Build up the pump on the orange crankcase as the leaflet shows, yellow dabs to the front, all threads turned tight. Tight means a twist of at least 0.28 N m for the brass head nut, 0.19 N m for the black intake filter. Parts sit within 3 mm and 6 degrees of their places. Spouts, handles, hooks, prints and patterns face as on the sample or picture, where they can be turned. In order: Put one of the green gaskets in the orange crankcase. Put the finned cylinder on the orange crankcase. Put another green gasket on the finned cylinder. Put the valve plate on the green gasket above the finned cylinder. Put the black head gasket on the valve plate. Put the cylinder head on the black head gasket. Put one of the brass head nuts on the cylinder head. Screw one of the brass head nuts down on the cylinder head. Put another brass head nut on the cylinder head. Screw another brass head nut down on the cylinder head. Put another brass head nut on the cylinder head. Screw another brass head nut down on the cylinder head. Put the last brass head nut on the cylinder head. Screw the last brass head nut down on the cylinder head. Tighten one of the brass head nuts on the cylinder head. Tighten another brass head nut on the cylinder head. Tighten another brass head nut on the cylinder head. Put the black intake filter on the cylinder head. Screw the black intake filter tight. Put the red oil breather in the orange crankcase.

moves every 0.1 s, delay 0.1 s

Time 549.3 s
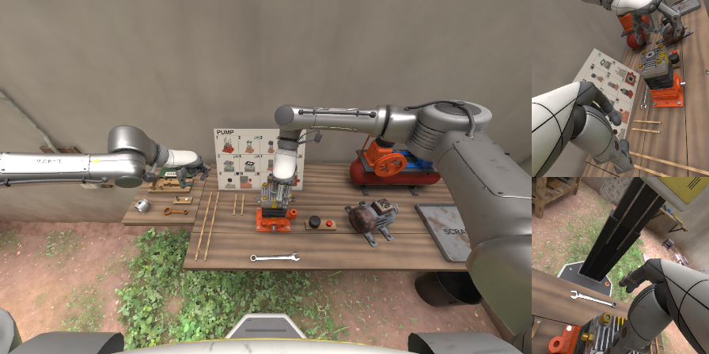C549 R516631348501600500474500404104t509490633i526611635m507610635r489543571e589557329 L441625353500600500421500439013t516470622i518428623m507453580r489457571e357544286 E500549

R502500499t501505501i500500499m500497500
R510505499t501509501i500497500m500493500
R520511499500499500500t502511501i500494500m500490500
R529517498t502511500i500494499m500490500
R534521499500498500500t502510500m500489500
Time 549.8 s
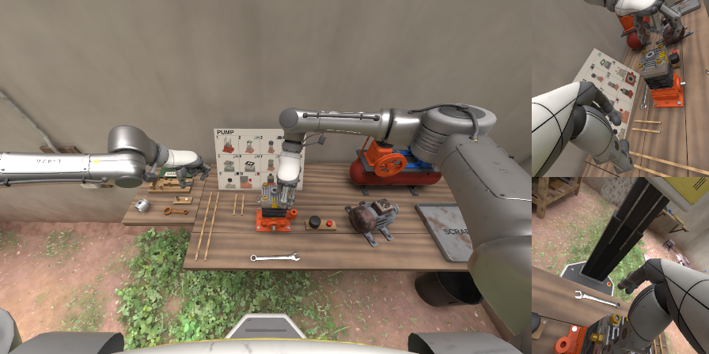C549 R521634348501600500474500403087t510500634i525604637m507604635r489543571e592558328 L441625353500600500421500439013t516470622i518428623m507453580r489457571e357545286 E500549

R538527499500498500500t502510500i500495499m500489500e517512491
R540530499500498500500t501505500i500493500m500495500e516511491
R539534499501498500500t501504500i500490500m500495500
R536536498501498500500t500506500i500498500
R532539498500497500500t502525497i500491500m500487498r500500498
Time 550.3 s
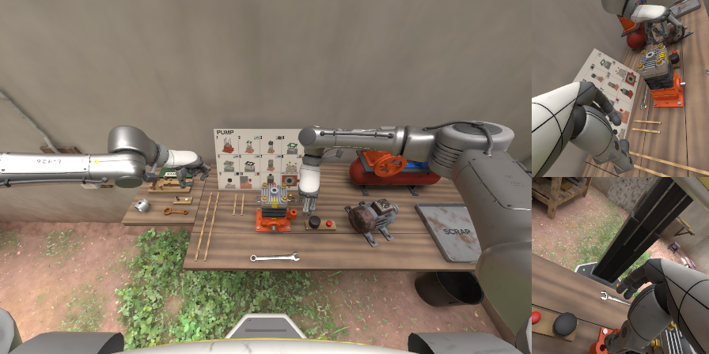C549 R540649348500600500478500403065t512511634i525592636m507592635r489543571e601564322 L441625353500600500421500439013t516470622i518428623m507453580r489457571e356545286 E500549

R528541499t500500501i500499500m500499500r500500501
R521542499500498500500t499494500i500498499r500500501e496522496
R514539499501498499500i500501500
R507530499
R503520499501499500500
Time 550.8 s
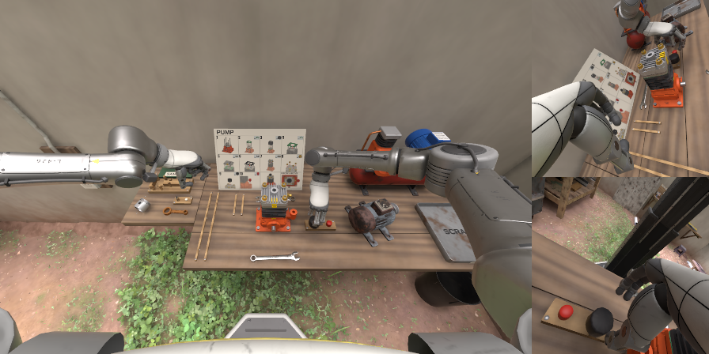C549 R551670348500600500481500402060t512513634i525590635m507589635r489543571e602575319 L441625353500600500421500439013t516470622i518428623m507453580r489457571e356545286 E500549

R502510499t500499500
hold
R500499499
hold
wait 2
R501506499
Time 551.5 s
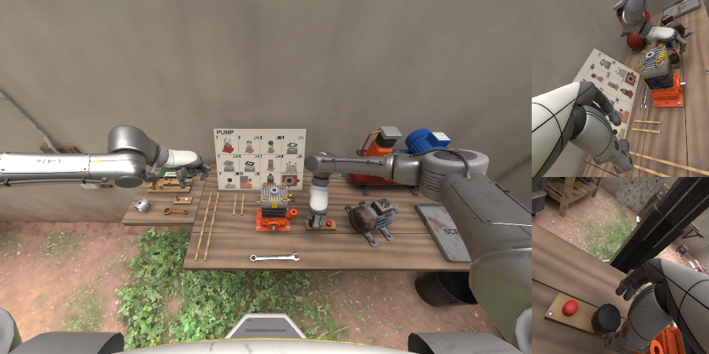C549 R551674348500600500482500402061t512512634i525590636m507590635r489543571e601579318 L441625353500600500421500439013t516470622i518428623m507453580r489457571e356544286 E500549

R501514499
R501517499
R501515499
R500513499
R500511499
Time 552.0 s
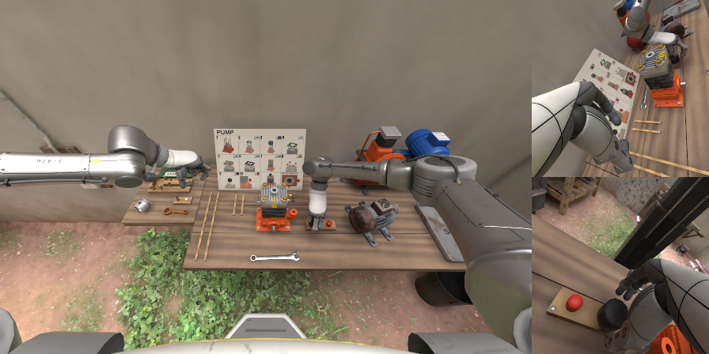C549 R551681348500600500482500402061t512512634i525590636m507590635r489543571e599583318 L441625353500600500421500439013t516470622i518428623m507453580r489457571e356544286 E500549

R501506499
hold
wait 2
Rt501504500i500497500m500497500
Rt501505500i500496500m500495500
Rt501505500i500496500m500495500
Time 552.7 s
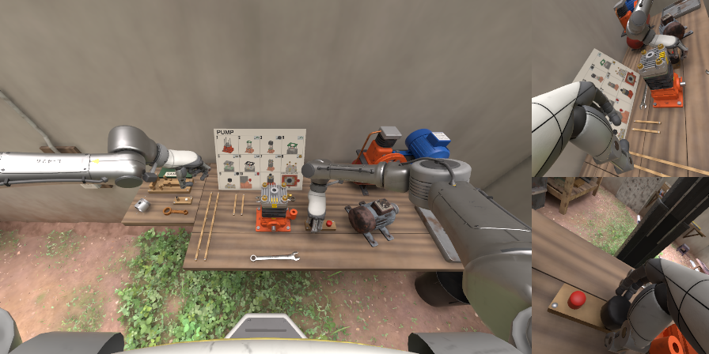C549 R551683348500600500482500402060t512513634i525589636m507589635r489543571e597585318 L441625353500600500421500439013t516470622i518428623m507453580r489457571e356544286 E500549

Rt501504500i500495500m500495500
Rt501504500i500495500m500495500
Ri500495500m500495500
Rt501503500i500494500m500495500
Rt501503500i500494500m500495500
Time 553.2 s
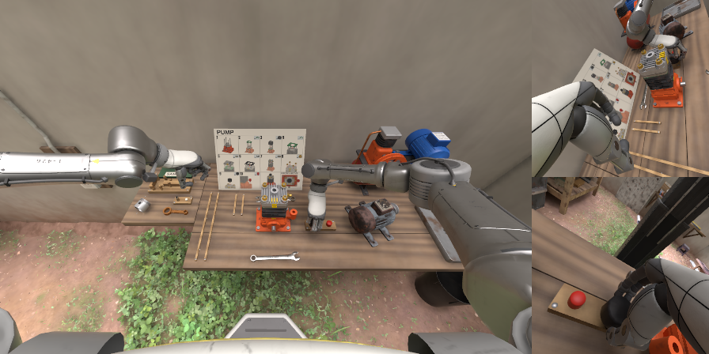C549 R551683348500600500482500402045t514520634i525581636m507581635r489543571e597585318 L441625353500600500421500439013t516470622i518428623m507453580r489457571e356544286 E500549

Rt500499500i500497500m500501500
Rt501510499i500495499m500496499r500500499
Rt502521496i499490498m500491497r500500497
R500500499t503529492i499486496m499486495
R500496499t502528492r500500497
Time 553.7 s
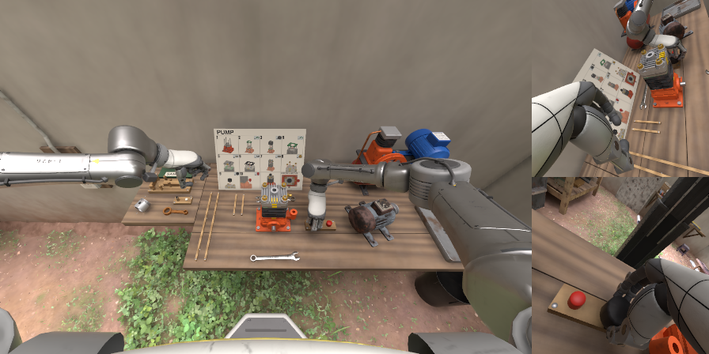C549 R551683348500600500482500402041t514521634i526578636m507579635r489544570e597585318 L441625353500600500421500439013t516470622i518428623m507453580r489457571e356545286 E500549

R501490499t502528492i498484496m499485495r500500497
R501482499t502528493r500500497e503488504
R501476498500499500500t502528493m500485496r500500497
R500467499t502528492r500501497
R499459499500499500500t502529492m500486496r500501497
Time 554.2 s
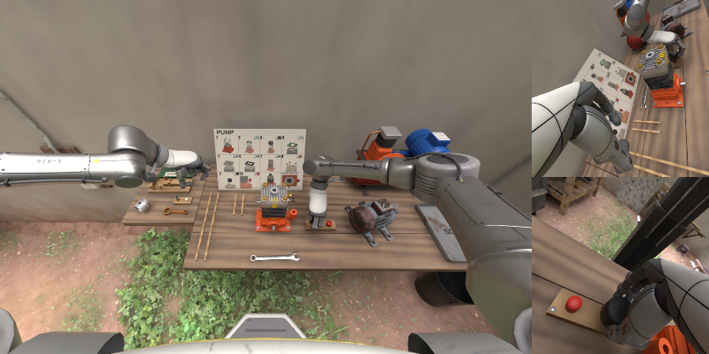C549 R551677348500600501482501402039t514522634i526578635m506578635r489544565e600580318 L441625353500600500421500439013t516470622i518428623m507453580r489457571e356545286 E500549

R497450500500498500500t502529492r500501497
R495447500t502529492e506469506
R490445501499498500500t502529492r500501498e502467507
R486446502499498500500t502529492e497471508
R481449503499498500500t502529492r500502499e493475508
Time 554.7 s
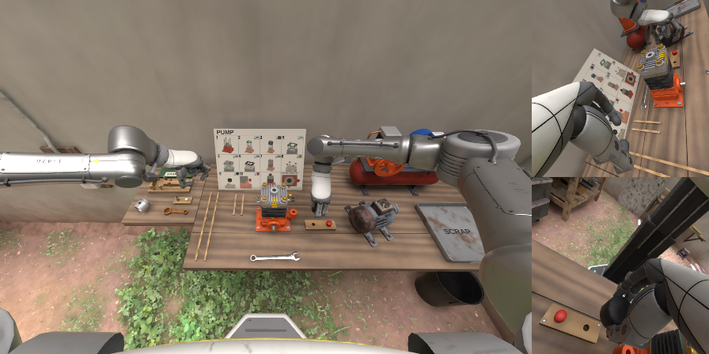C549 R549653348500600501485501401039t514522634i526578635m507578635r489545561e605566320 L441625353500600500421500439013t516470622i518428623m507453580r489457571e356544286 E500549

R474452504500498500500t502529492e484478512
R467458504500498500500t502529492e477483514
R459465506500498500500t502529492e469488516
R454473507499498500500t502529492e462492517
R450480508t502529492e456495517
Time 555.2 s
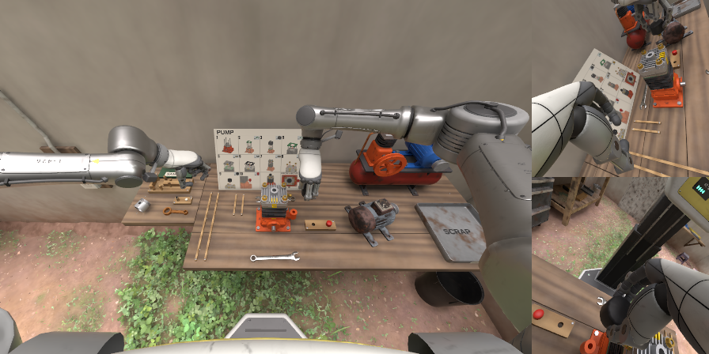C549 R534630351500600501489501401039t514522634i526578635m507578635r489547560e598555325 L441625353500600500421500439013t516470622i518428623m507453580r489457571e356545286 E500549

R451486508500498500500t502529492e454499515
R453491507t502529492e454500513
R463498505t502529492e462503509
R477505503500499501500t502529492
R490507501t502529492
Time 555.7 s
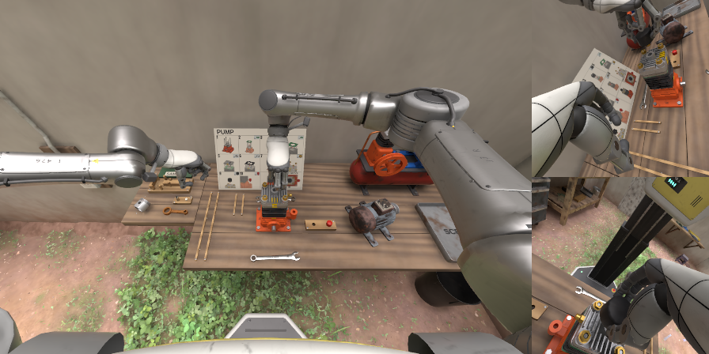C549 R510624355501600500492500400039t514522634i526577635m507578635r489547560e577553332 L441625353500600500421500439013t516470622i518428623m507453580r489457571e357544286 E500549

R498505499t502529492
R501501499501500500500t502529492
Rt502529492
Rt502529492
R501500498501500501500t502529492
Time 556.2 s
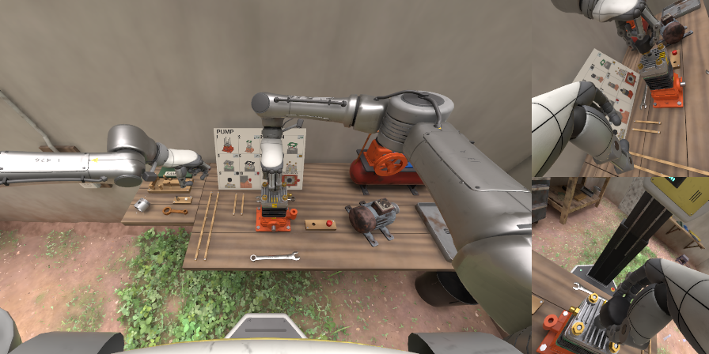C549 R507626356501600500492500400039t514522634i526577635m507578635r489547560e573554333 L441625353500600500421500439013t516470622i518428623m507453580r489457571e357544286 E500549

R501503496502500501500t502529492
R502505496502500501500t502529492
R502505497t502529492
R501503498t502529492
R501503499t502529492
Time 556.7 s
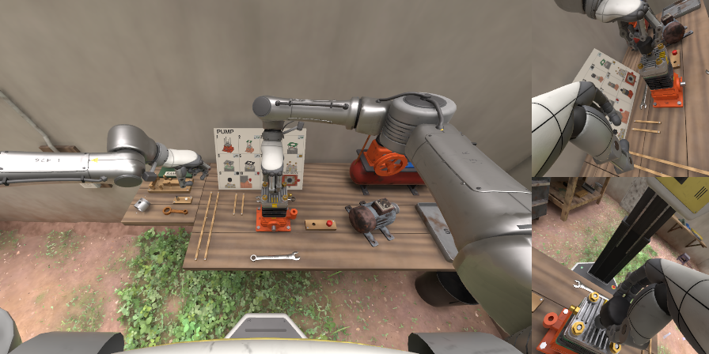C549 R507628355500600502493502400039t514522634i526577635m507578635r489547560e575555333 L441625353500600500421500439013t516470622i518428623m507453580r489457571e357544286 E500549

R501503499t502529492
R501503499t502529492
R501501498501500500500t502529492
R501500498t502529492
Rt502529492
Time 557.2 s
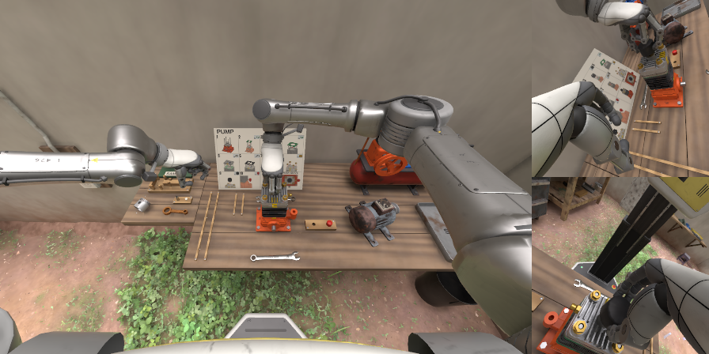C549 R507629355500600502492502400039t514522634i526577635m507578635r489547560e575556332 L441625353500600500421500439013t516470622i518428623m507453580r489457571e357544285 E500549

Rt502529492
Rt502529492
R501499499500504501500t502529492
R501499499500510501500t502529492
R501499498500523501500t502529492e517501496
R501499498500540501500t502529492
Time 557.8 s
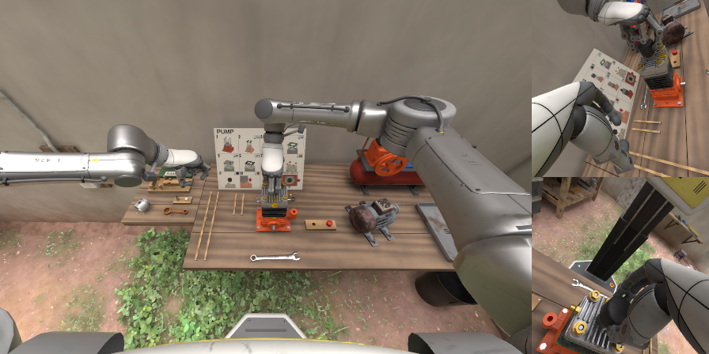C549 R507629355499600502486502401039t514522634i526577635m507578635r489547560e576557332 L441625353500600500421500439013t516470622i518428623m507453580r489457571e357544285 E500549

R501499498500553501500t502529492e544497488
R501499499500557502500t502529492
R501499499500557502500t502529492e546489483
R501500499501556502500t502529492
R501500500501553502500t502529492
